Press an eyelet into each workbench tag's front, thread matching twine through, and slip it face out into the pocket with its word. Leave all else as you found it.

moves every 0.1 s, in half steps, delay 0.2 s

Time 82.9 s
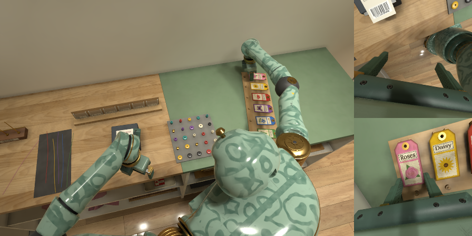C560 R613733460531595499495500400049e621675393 L469694309500600500592500461110e429643247

R500492500 L478504489500496500496
R500482500 L452508476500494500488
R499468498 L420512461500490500500
R497464497501498502500 L401516451500486500492
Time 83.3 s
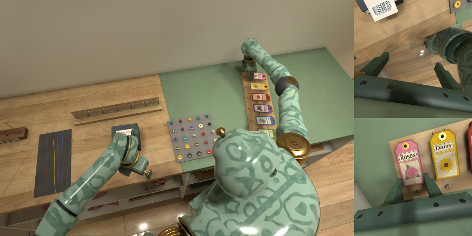C560 R613733460531595498495500400049e621675393 L466694307500600500593500463098e429643246

R484474487497484503500 L392520446500484500500
R466486475491466506500 L390520447501484502493
R444492462487446510500 L389520448499486503500
R427492452482432514500 L386520447499486503492
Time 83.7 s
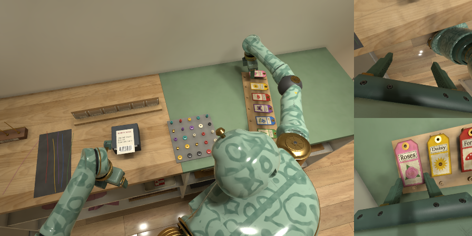C560 R610727459530596500503499400049e623673393 L445698298501600501596499472083e429650229

R420490446480424514500 L388520446498484501500
R417488443478420515500 L387520444498484501492
R417490443478420515500 L388520446499484503500
R415490444481420516500 L386520447499484503492
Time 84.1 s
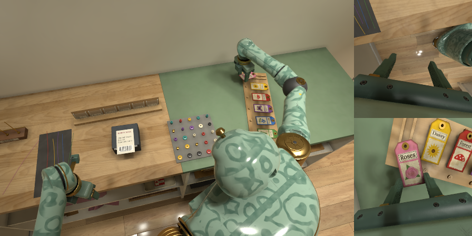C560 R593725447520598501557489419049e628673391 L419703286501600500599499484067e432658215

R417490443483420516500 L387520448499484503500
R416490441487420516500 L388520446499486503492
R414490442490420517500 L388520446499486503500e494494511
R415488444492420518500 L387518448499484503492e491488525
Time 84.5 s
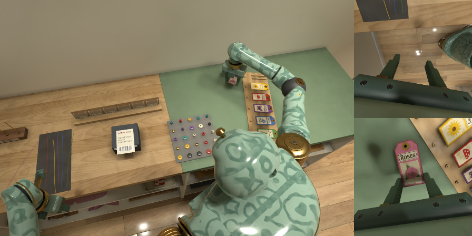C560 R578723437511599498590489458049e627674391 L398707276501600500600499494051e433660213

R415488444494418517500 L387518450501484502500e487488538
R417490443497418519500 L395518452499486503497
R418490445499420518500 L415512461499490503500
R418488445499420518500 L442506474500492504500
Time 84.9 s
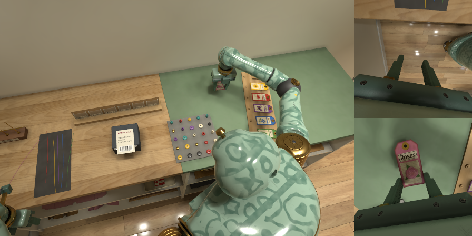C560 R560721425500600497599500517049e623677392 L375711265501600500600499505040e431658218

R418488445500420517500 L469502487
R417488443503420518500 L488500496
R417488443508422520500
R418488445513422521500 L503498501500500500500
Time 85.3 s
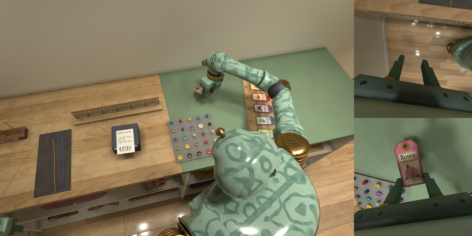C560 R542718414491599494572511569049e615680394 L364713260500600500600500510040e429658226

R418488445513422521500
R419488442513420521500
R419488444514422520500 L500500500
R425488446514426518500e436532487
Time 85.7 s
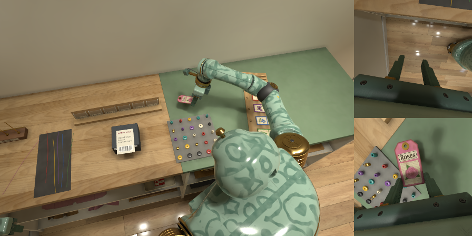C560 R522716401478597494514510599049e601687394 L364713261500600500600500510040e428658227

R440490457510442515500
R458494470507460512500
R479496485503478507500
hold
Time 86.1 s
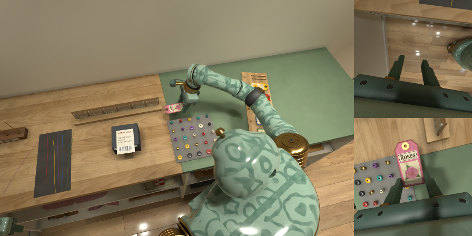C560 R509714392471595491470501595049e590692391 L364713261500600500600500510040e428658227

R502498499500500500500
hold
hold
B500501499
